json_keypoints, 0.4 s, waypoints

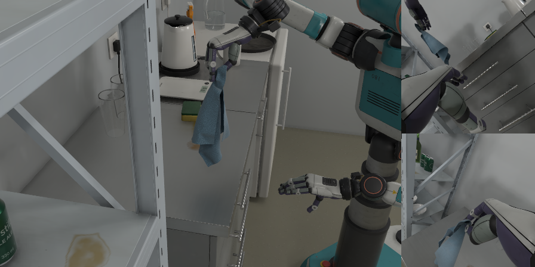R 595 -141 1174, 29 14 -95, 88 -43 20, 0, tips 16 55 115, 24 63 123, 4 47 118, -13 53 120, -28 55 107. L 384 -9 778, 43 -43 -80, -56 56 -61, 93, tips 15 10 122, 21 -103 119, 4 -105 123, -13 -106 119, -28 -102 98. Camera 1181 702 1635, -46 -72 -52, -85 53 1
{"right": {"points": [560.3, -158.2, 1288.0, 586.1, -136.8, 1172.3, 603.7, -145.4, 1176.4], "thumb": [16.3, 54.6, 114.5], "index": [24.4, 63.1, 122.9], "middle": [4.0, 46.8, 118.2], "ring": [-12.9, 53.0, 119.8], "little": [-28.1, 55.1, 107.2]}, "left": {"points": [333.1, 42.8, 874.0, 352.7, 23.2, 744.2, 416.0, -40.7, 812.8], "thumb": [15.0, 10.0, 121.9], "index": [21.3, -103.4, 119.0], "middle": [4.1, -105.2, 123.0], "ring": [-12.5, -105.6, 119.4], "little": [-28.4, -101.5, 98.4]}}

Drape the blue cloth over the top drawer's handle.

{"right": {"points": [472.6, -137.8, 1281.2, 505.6, -95.4, 1173.4, 521.4, -107.5, 1175.4], "thumb": [21.5, 76.5, 98.0], "index": [19.6, 36.7, 113.1], "middle": [4.5, 45.5, 116.8], "ring": [-12.9, 53.6, 119.8], "little": [-28.0, 55.0, 107.4]}, "left": {"points": [333.4, 43.7, 872.6, 353.1, 22.5, 743.1, 416.2, -40.7, 812.4], "thumb": [15.0, 9.7, 122.0], "middle": [3.3, -105.7, 123.0]}}
